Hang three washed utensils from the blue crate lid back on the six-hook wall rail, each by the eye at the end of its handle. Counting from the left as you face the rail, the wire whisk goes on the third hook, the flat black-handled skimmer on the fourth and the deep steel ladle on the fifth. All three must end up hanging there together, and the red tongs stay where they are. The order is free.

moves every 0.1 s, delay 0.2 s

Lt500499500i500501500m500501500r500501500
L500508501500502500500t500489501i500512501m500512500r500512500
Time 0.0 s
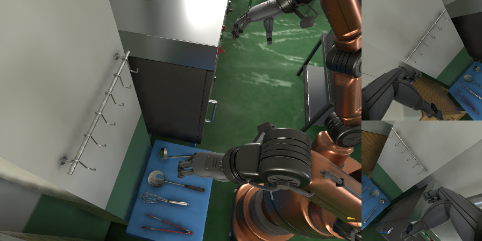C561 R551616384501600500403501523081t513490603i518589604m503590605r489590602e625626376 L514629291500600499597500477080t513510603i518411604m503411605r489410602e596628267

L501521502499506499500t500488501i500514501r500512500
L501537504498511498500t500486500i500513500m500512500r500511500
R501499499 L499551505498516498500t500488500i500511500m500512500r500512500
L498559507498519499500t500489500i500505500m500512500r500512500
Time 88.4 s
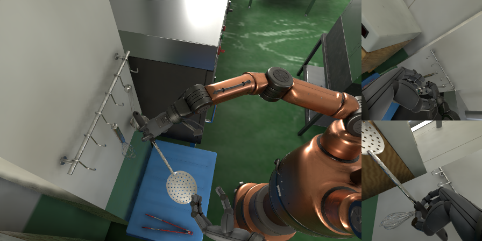C561 R473677334453588498427460445006t514525591i516550591m506538553r492535572e582660379 L515631279474492596583448518046t512490604i518432605m503432605r489431602e622602236

R501475500e500478499 L501475500e500478503
R501473500e500476498 L501473500e501476506
R501475500e500477499 L501476500e500478504
R501478501e500479500 L500479500e500479501
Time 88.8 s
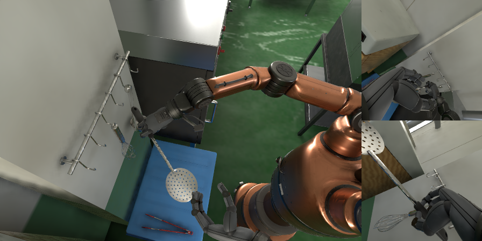C561 R473669334453588498427460445006t514525591i516550591m506538553r492535572e582654379 L515622279474492596583448518046t512490604i518432605m503432605r489431602e623595237

R500479500e500480500 L500479500e500480500
R500480500e500480500 L501479500e500480499
R501482500e500481501 L501483499e500481496
R501489500e500486502 L501489500e498486492
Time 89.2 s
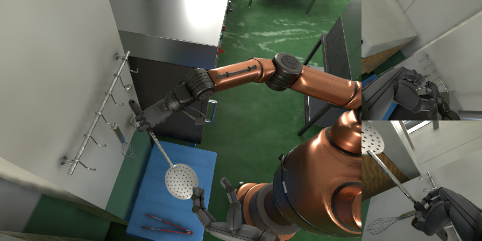C561 R473659334453588498427460445006t514525591i516550591m506538553r492535572e582644378 L515613279474492596583448518046t512490604i518432605m503432605r489431602e623585238

Re500495501 Le499494495
hold
hold
hold
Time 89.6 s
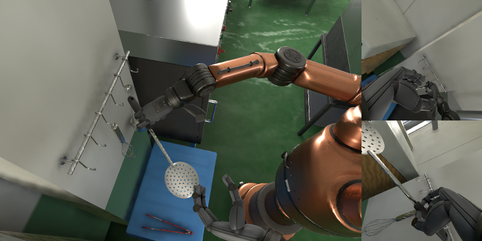C561 R474656334453588498427460445006t514525591i516550591m506538553r492535572e582638379 L515609279474492596583448518046t512490604i518432605m503432605r489431602e622579236

hold
R496499501
R491500502
R488502501
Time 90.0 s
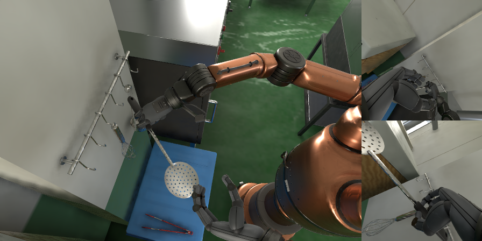C561 R473656334453588498427460445006t514525591i516550591m506538553r492535572e582639379 L515609279474492596583448518046t512490604i518432605m503432605r489431602e622580236

R488503502
R490503502
R492501502
R496503501
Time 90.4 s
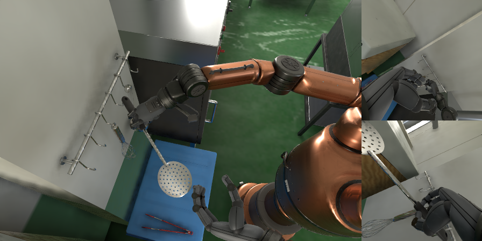C561 R468657335453588498427460445006t514525591i516550591m506538553r492535572e580640371 L515609279474492596583448518046t512490604i518432605m503432605r489431602e622580236

R499504500
R500505501
R500504500500500499500
R500504500
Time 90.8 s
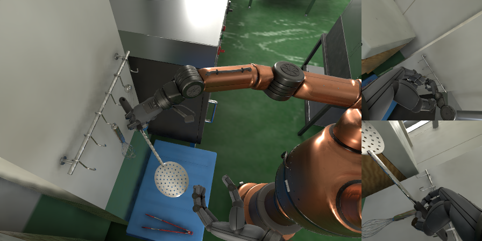C561 R466659335453588498427460445006t514525591i516550591m506538553r492535572e579640366 L515609279474492596583448518046t512490604i518432605m503432605r489431602e622580236

R500504499500500499500
R500504501501499499500
R501504501501498499500
R502505501502498499500
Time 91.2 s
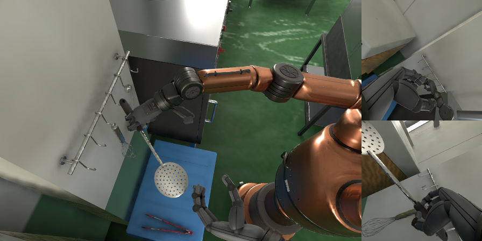C561 R466661335454589498427461444006t514525591i516550591m506538553r492535572e578641365 L515609279474492596583448518046t512490604i518432605m503432605r489431602e622580236

R503505502502498500500
R502502502501498500500
hold
R501499499
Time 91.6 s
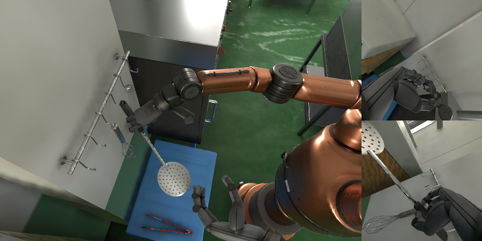C561 R466663336455589499428463441006t514525591i516550591m506538553r492535572e578642365 L515609279474492596583448518046t512490604i518432605m503432605r489431602e622580236

hold
R501500501501500500500
R502506504505496504500
R504512507509492508500
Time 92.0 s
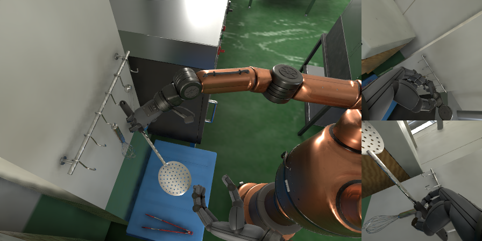C561 R466663336455589499429463441006t514525591i516550591m506538553r492535572e578642365 L515609279474492596583448518046t512490604i518432605m503432605r489431602e622580236

R503515508510492511500
R501514507510493512500
R499514506510494513500
R498513505510494513500e504518515
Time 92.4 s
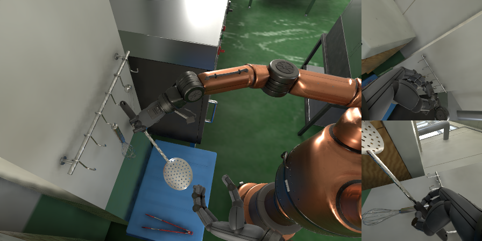C561 R467669339443582505440463429006t514525591i516550591m506538553r492535572e580646374 L515609279474492596583448518046t512490604i518432605m503432605r489431602e622580236

R497513506510495513500e503519510
R495512508510496513500
R494511508511496513500
R494512508511497513500
